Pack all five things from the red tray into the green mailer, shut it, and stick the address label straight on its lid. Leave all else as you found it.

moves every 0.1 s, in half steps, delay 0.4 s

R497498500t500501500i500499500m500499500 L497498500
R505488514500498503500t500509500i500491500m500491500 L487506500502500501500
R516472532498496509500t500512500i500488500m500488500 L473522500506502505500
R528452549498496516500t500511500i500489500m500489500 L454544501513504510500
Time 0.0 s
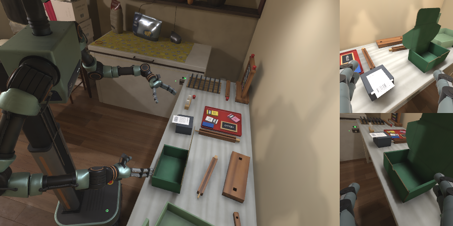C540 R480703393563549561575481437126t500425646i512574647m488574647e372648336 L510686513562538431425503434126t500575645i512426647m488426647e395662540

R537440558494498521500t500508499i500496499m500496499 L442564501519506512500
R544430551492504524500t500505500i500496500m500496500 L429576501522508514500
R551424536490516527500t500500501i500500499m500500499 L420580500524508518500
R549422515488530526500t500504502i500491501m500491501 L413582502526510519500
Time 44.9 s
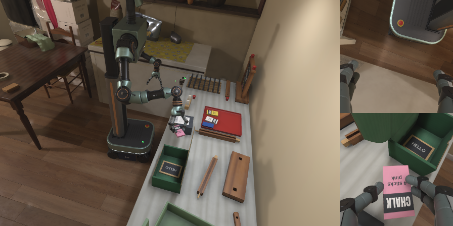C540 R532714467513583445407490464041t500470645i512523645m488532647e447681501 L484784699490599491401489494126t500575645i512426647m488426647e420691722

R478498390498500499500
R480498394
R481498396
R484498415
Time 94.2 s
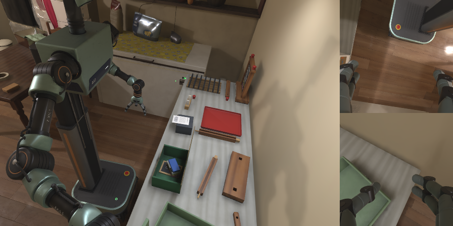C540 R472683261507582443405489472055t500463646i512535647m488535647e404634344 L455751544489599492401489502126t500575645i512426647m488426647e394659574

B498468498
B498474498
B498480498
B499486499
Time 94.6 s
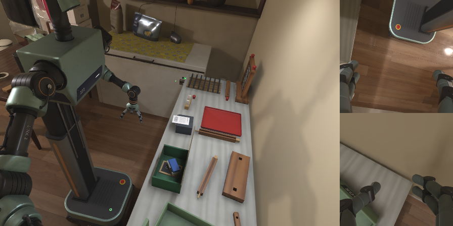C540 R463683240506582443404489474055t500463646i512535647m488535647e397634323 L450751523489599492401489503126t500575645i512426647m488426647e389659554

B500493500
hold
hold
hold
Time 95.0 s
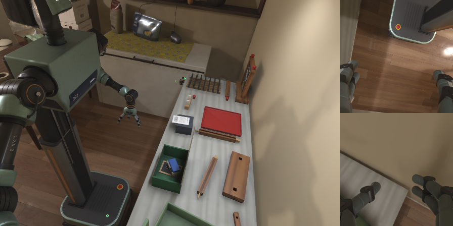C540 R459683230506582443404489474055t500463646i512535647m488535647e392634312 L447751513489599492401489504126t500575645i512426647m488426647e386659543

hold
hold
hold
hold
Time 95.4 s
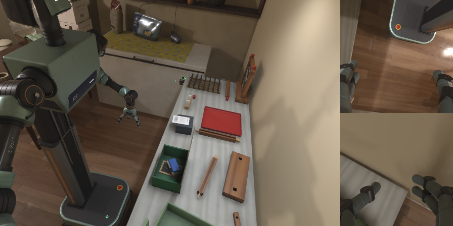C540 R459682230506582443404489474055t500463646i512535647m488535647e392634310 L447751513489599492401489504126t500575645i512426647m488426647e386659541

hold
hold
R505502514501492506500t500492500i500508500m500508500 L514486488496504495500t500492500i500509500m500509500
R512510524506480512500t500487500i500513500m500513500 L532470471494506488500t500488500i500512500m500512500
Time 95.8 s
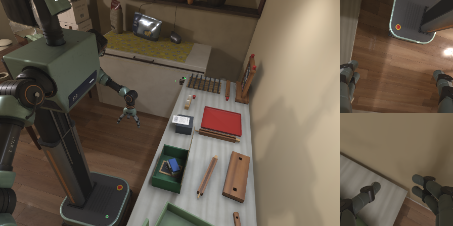C540 R459683229506582443404489474055t500463646i512535647m488535647e392634311 L447751512489599492401489504126t500575645i512426647m488426647e386659541

R521522536510466520500 L550454457492510481500t500489500i500511500m500511500
R529534544514454525500 L560446450488512476500t500491499i500511499m500511499
R536538555514446528500 L565442444488514473500t500493500i500511500m500511500
R539536562515442526500i500501500 L566440442488514473500t500494500i500511500m500511500
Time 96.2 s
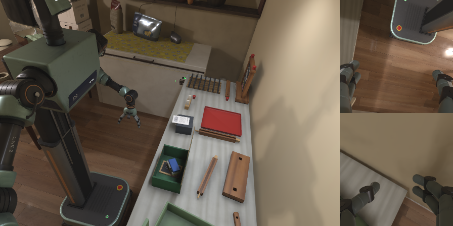C540 R460683231506583444406486470061t500460646i512538647m488538647e392635311 L449749511491599491400492506123t500571646i512431647m488431647e386659541

R540534563514440525500 L566438442486514472500t500494500i500510500m500510500
R540532563515438524500 L566440442486514472500t500493500i500505500m500505500
R541528566514438521500 L565442444486514472500t500493500i500504500m500504500
R541524566513438520500 L565442444487514470500t500499500i500501500m500501500
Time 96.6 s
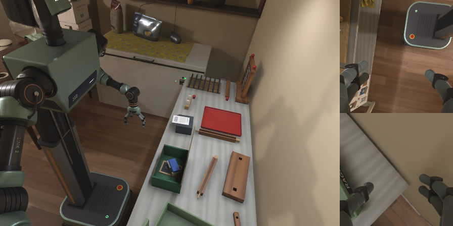C540 R467691241507589454425475439080t500451646i512548647m488548647e397639313 L462738499507598483401509514097t500559646i512445647m488445647e387661539

R542522567512436517500 L565440444486514469500t500495501i500509500m500509500
R545518567512434514500 L565440444484514471500t500499500i500501500m500501500
R542514567512436511500 L565442447486516472500t500495500
R543512570510434510500 L567442445487516470500t500497499
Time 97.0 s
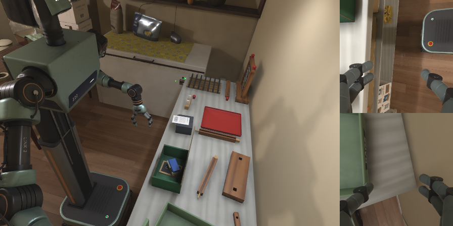C540 R476698254510594468464473411080t500451646i512548647m488548647e404644318 L477725487524593472408531522083t500552646i512452647m488452647e389665534

R543508570510434507500 L565442447486514469500
R546506572510432507500 L566440442486514469500
R544502571509434504500 L565442444484516471500
R543500570509434502500 L567442445486516472500
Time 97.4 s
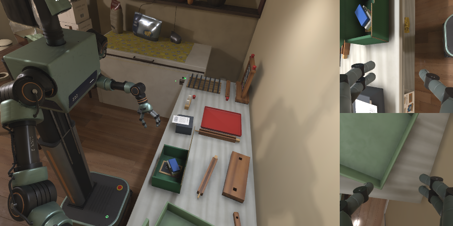C540 R485702268512597481511480403080t500451646i512548647m488548647e411647322 L492713474539583460419552528077t500549646i512454647m488454647e394670527

R541498571507434500500 L567442445486514472500
R540496573507434500500 L565442444486514472500
R542492574507434498500 L566442442486514469500
R539490575508434496500 L567442445487514470500
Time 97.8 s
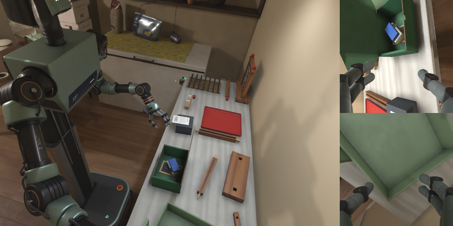C540 R495704283514599494557487419080t500451646i512548647m488548647e418650327 L506700461551568447436571530076t500547645i512454647m488454647e401675517

R539486575508432493500 L567440445486514472500
R537486573506432492500 L568440443486514472500
R536484575506434489500 L567442445488514473500
R533482575506434489500 L563444447488512476500
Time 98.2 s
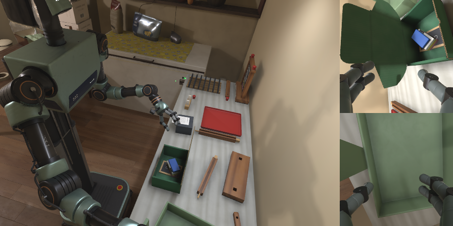C540 R504703299514599506588490453080t500451646i512548647m488548647e425651333 L521688449557551436455585528076t500547645i512454647m488454647e411678507

R533478573507434488500 L551454459490510480500
R532476574507434488500 L539464469492508484500
R529474574505434486500 L519480484
R529472574505436484500
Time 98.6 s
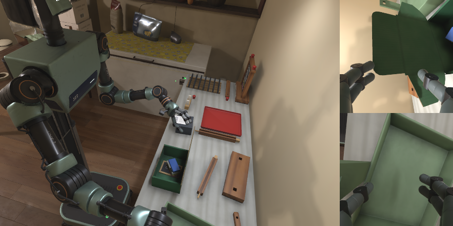C540 R513701314515597518599485500080t500451646i512548647m488548647e432651338 L536676436558534426476594524076t500547645i512454647m488454647e425678497

R526470572506438482500
R524470571504436481500
R523468570504436481500
R523468572506438479500
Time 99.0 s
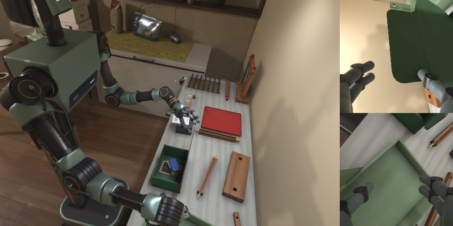C540 R520696330512595528586475545080t500451646i512548647m488548647e439650344 L543670430557525422485597520076t500547645i512454647m488454647e434676492

R521466571507438478500
R519466572505436476500
R513464565504440478500
R511466561506448479500 L497496500
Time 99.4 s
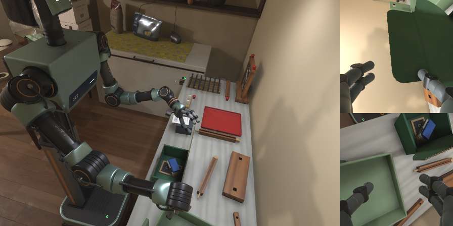C540 R526690345510592537553463577080t500451646i512548647m488548647e445648350 L543669430557525422485597520076t500547645i512454647m488454647e434676492

R507474543505460484500
R504482531503472490500
R501492516501488496500
R498496506501496498500
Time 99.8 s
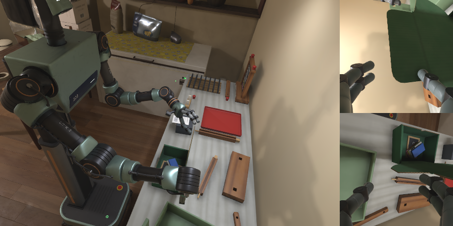C540 R530683359507589544509455589080t500451646i512548647m488548647e450645357 L543670430557525422485597520076t500547645i512454647m488454647e434676492

hold
hold
hold
R497496500
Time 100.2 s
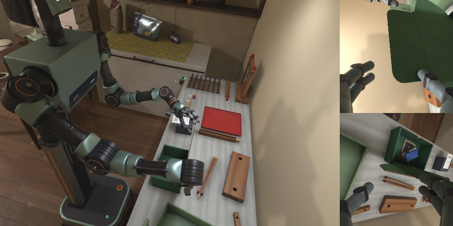C540 R531680365505588547490454588080t500451646i512548647m488548647e453643360 L543669430557525422485597520076t500547645i512454647m488454647e434676492

L498498503
R497494500
hold
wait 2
L497516500t500502500i500498500m500498500
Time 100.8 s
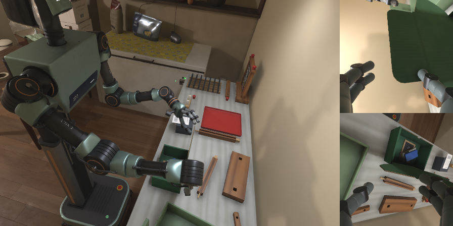C540 R531680365505588547490453588080t500451646i512548647m488548647e453643359 L543669430557525422485597520076t500547645i512454647m488454647e434676492

L496534499
L496538499
L494534501
L490522503
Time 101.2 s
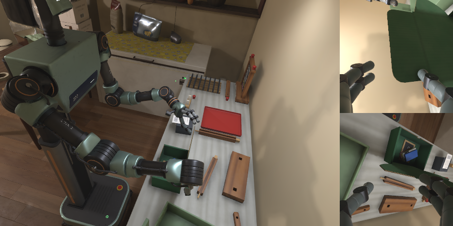C540 R531680365505588547490453588080t500451646i512548647m488548647e453643359 L543669430557525422485597520076t500547645i512454647m488454647e434676492

L486514505
L481508506
L477508508m500501500
L477506508
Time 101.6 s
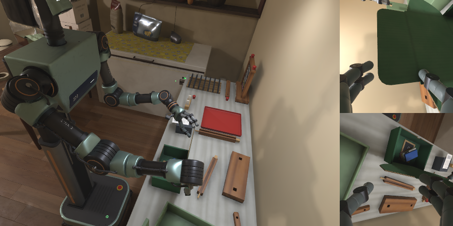C540 R531680365505588547490453588080t500451646i512548647m488548647e453643359 L542677430557525422485597520080t500549645i512452647m488452647e432677493

L478508506i500501500
L478508506m500505500
L476510505500500500500m500506500
L475510506m500507500
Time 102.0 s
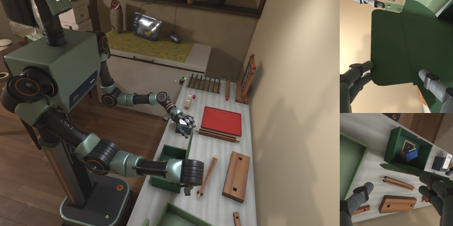C540 R531680365505588547490453588080t500451646i512548647m488548647e453643359 L539679431558525422485597520081t500549645i512451647m488449647e428677494

L475512506m500509500
L478512506i500503500m500510500
L478514506i500504500m500512500
L475516506502500501500i500505500m500513500
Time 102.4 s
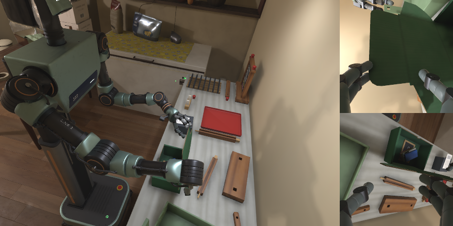C540 R531680365505588547490453588080t500451646i512548647m488548647e453643359 L535680432558524422486597520083t500549645i512450646m488447646e424678495

L475518506m500514501
L472520507i500506501m500515501
L472524507i500507501m500517501
L473530510508502503500m500518501
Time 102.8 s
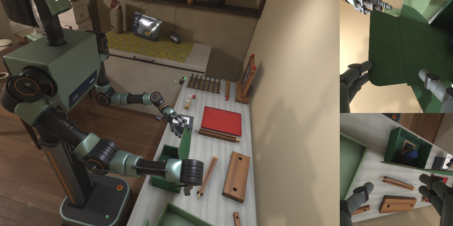C540 R531680365505588547490453588080t500451646i512548647m488548647e453643359 L530681434558524422486597519084t500549645i512449646m488446646e419678496

L473532512514506501500i500509501m500519500
R500500500 L476538515524512501500m500521500
L482542517534518498500i500511501m500522500
L494538515539524495500i500511501m500521500
